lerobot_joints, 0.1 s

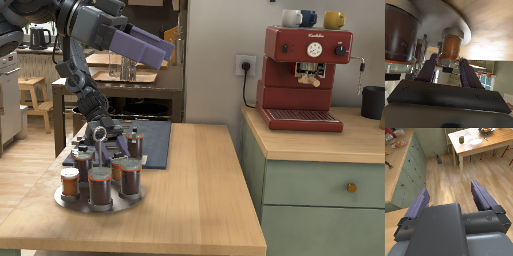R joints -8 22 -6 134 10 -59 16, 526 -291 1226, 93 -9 -36, -10 -100 0, 94. L joints 36 58 -103 93 16 9 48, 382 198 876, 46 -69 -56, 83 56 -1, 51. Torso joints 606. Base. Camera 563 -953 1302, 2 96 -28, 100 -1 4
{"right_j1.pos": -7.6, "right_j2.pos": 22.1, "right_j3.pos": -5.7, "right_j4.pos": 134.4, "right_j5.pos": 10.5, "right_j6.pos": -58.7, "right_j7.pos": 15.7, "right_grip.pos": 100, "left_j1.pos": 35.7, "left_j2.pos": 58.0, "left_j3.pos": -102.8, "left_j4.pos": 92.7, "left_j5.pos": 15.5, "left_j6.pos": 9.1, "left_j7.pos": 47.8, "left_grip.pos": 54, "t1.pos": 606.2, "forward.pos": 0.0, "left.pos": 0.0, "turn_left.pos": 0.0}

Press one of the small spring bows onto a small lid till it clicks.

{"right_j1.pos": -7.5, "right_j2.pos": 22.1, "right_j3.pos": -5.7, "right_j4.pos": 134.6, "right_j5.pos": 10.4, "right_j6.pos": -58.9, "right_j7.pos": 15.7, "right_grip.pos": 100, "left_j1.pos": 36.2, "left_j2.pos": 58.3, "left_j3.pos": -102.8, "left_j4.pos": 93.5, "left_j5.pos": 14.3, "left_j6.pos": 7.9, "left_j7.pos": 48.0, "left_grip.pos": 44, "t1.pos": 605.8, "forward.pos": 0.1, "left.pos": 0.1, "turn_left.pos": 0.0}
